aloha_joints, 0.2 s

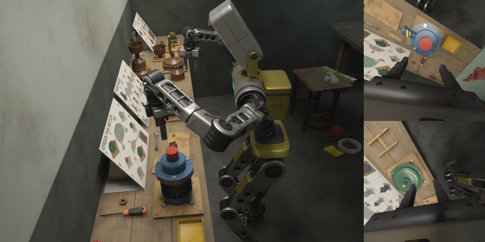R joints 100 89 -80 113 -81 109 -53, 329 -419 282, 0 0 -100, -98 19 0, 44. L joints 124 61 -95 98 111 -112 -118, 398 312 382, 0 0 -100, -35 94 0, 80. Torso joints 393. Base. Camera 195 1229 1064, 11 -81 -57, -99 -8 -8
[2.167, 1.059, -1.656, 1.716, 1.939, -1.953, -2.063, 0.73, 1.746, 1.546, -1.388, 1.968, -1.421, 1.899, -0.932, 0.40, 0.393, 0.000, 0.000, 0.000]

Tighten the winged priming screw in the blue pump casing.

done
